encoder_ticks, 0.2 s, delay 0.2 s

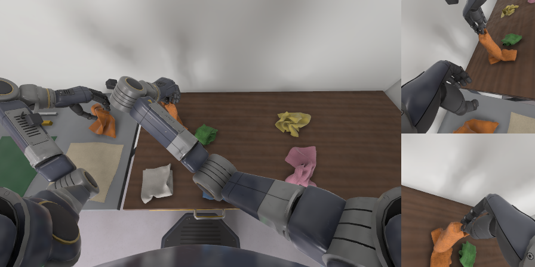R joints -48 54 -5 59 -45 -94 65, 552 127 1009, 22 -10 -97, 89 -39 24, 0, tips 15 40 125, 22 51 126, 8 51 125, -13 47 122, -28 49 109. L joints 45 43 -5 77 59 -109 -66, 495 372 1002, 15 -19 -97, -61 75 -25, 40, tips 15 -19 125, 21 -74 126, 4 -75 125, -12 -75 122, -28 -77 109. Torso joints 623. Base. Head 0 57. Camera 103 3 1471, 54 0 -84, 0 -100 0
1498,2662,1993,2714,1531,975,2782,0,15,40,125,22,51,126,8,51,125,-13,47,122,-28,49,109,2562,2533,1997,2928,2721,806,1293,40,15,-19,125,21,-74,126,4,-75,125,-12,-75,122,-28,-77,109,623,0,0,2048,2047,2701

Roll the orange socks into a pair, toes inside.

1502,2665,1989,2723,1526,974,2775,0,20,82,101,18,26,114,5,40,119,-13,47,122,-28,49,109,2562,2533,1997,2929,2721,806,1293,39,15,-19,125,21,-74,126,4,-75,125,-12,-76,122,-28,-78,109,623,0,0,2048,2047,2701
